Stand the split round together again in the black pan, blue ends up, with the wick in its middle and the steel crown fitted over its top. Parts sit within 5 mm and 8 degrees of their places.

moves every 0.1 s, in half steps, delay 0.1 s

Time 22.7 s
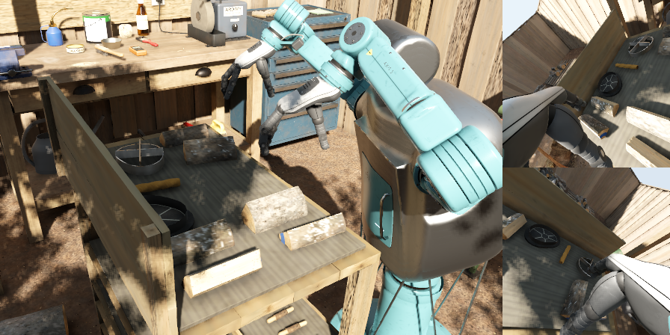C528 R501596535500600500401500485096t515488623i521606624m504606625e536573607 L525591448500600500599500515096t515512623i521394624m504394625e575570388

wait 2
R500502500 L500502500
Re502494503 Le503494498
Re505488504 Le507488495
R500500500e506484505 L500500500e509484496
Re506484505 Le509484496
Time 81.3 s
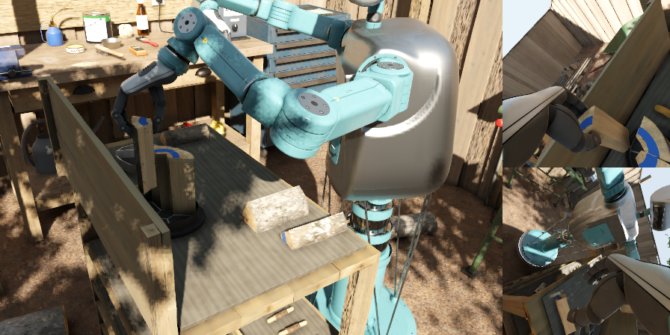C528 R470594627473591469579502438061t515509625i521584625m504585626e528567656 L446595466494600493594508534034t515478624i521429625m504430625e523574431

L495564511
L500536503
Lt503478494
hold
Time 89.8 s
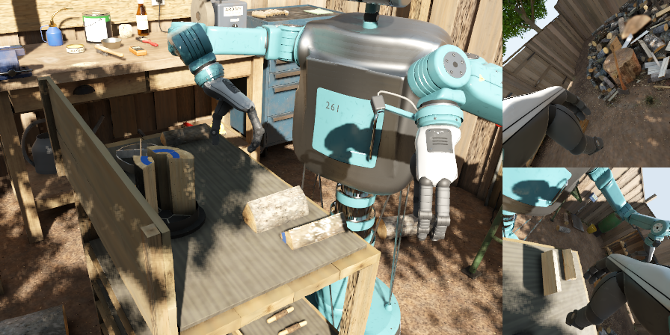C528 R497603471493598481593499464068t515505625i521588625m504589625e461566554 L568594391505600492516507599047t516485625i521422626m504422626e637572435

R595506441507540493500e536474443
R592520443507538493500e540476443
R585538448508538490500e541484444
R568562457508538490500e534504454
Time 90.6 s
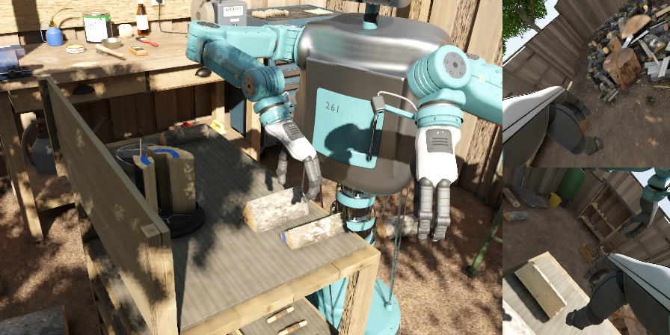C528 R528620453499600495561497420068t515505625i521588625m504589625e474564533 L568594391505600492516507599047t516485625i521422626m504422626e637572435

R500570500e503530493
R498540501499504498500e500518497
hold
hold
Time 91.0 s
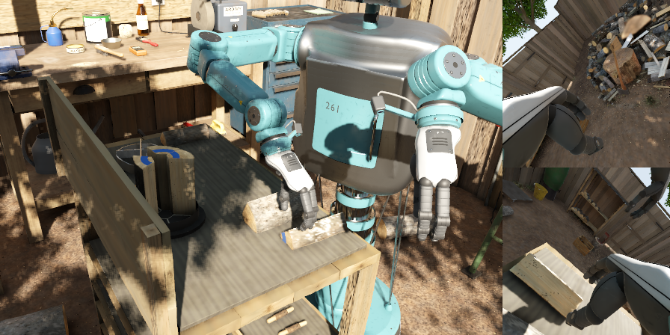C528 R528635452502600497551496414068t515505625i521588625m504589625e475570532 L568594391505600492516507599047t516485625i521422626m504422626e637572435

hold
hold
R499510498
R499522496
R500536497
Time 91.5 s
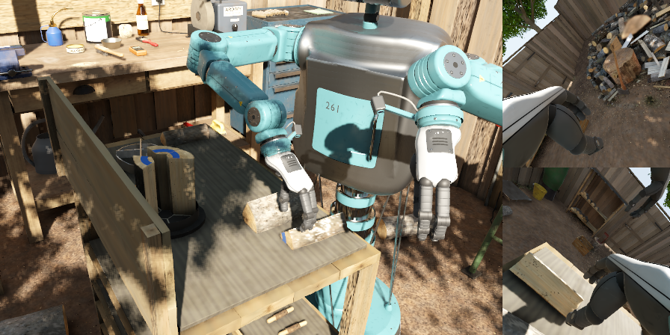C528 R528635452502600496550495414068t515505625i521588625m504589625e474570532 L568594391505600492516507599047t516485625i521422626m504422626e637572435

R499542498
R499542498
R502538499t500502500i500498500m500497500
R500530500t500503500i500497500m500499500
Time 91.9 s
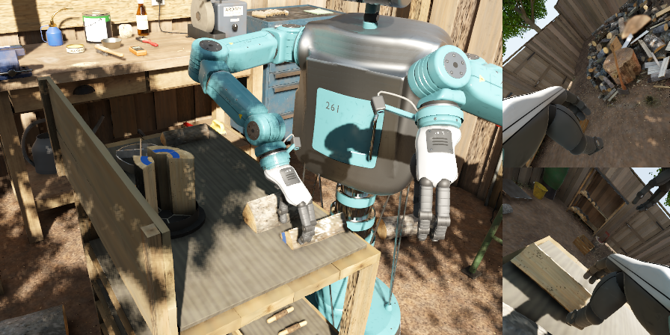C528 R528643452502600496550495414068t515505625i521588625m504589625e475575531 L568594391505600492516507599047t516485625i521422626m504422626e637572435

R500522500t501507500i500495500m500498500
R500512500t501500500i500499500
Rt500499500
Rt500498500
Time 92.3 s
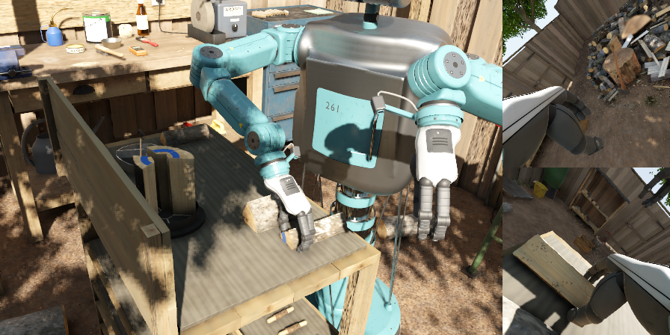C528 R528648452502600496550495414061t515509625i521585625m504587625e476578531 L568594391505600492516507599047t516485625i521422626m504422626e637572435

Rt500504500i500495500m500495500
hold
Ri500495500m500495500
Rt500504500i500495500m500495500
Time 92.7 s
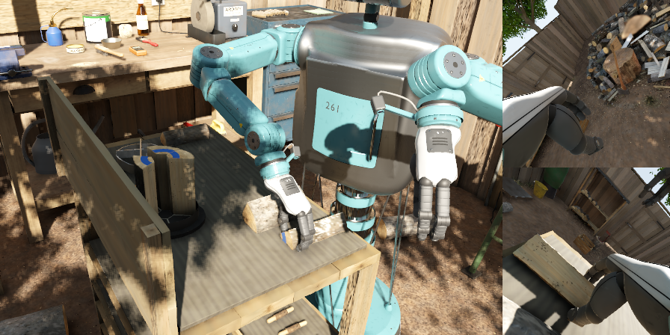C528 R528648452502600496550496414056t515510625i521581625m504582625e476578531 L568594391505600492516507599047t516485625i521422626m504422626e637572435

Rt500504500i500495500m500495500
Rt500504500i500495500m500495500
Rt500499500i500501500m500495500
Rt500501500i500499500m499500500
Rt500506500i500497500m500500499
